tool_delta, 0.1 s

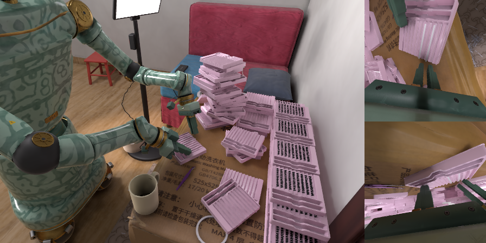R 21 576 571, 76 63 16, -21 0 98, 0. L 53 580 694, 26 86 -44, -45 51 73, 10. Camera 606, 0 61 79, 100 0 0

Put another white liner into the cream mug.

R504500503500501500500 L501499506500500500500
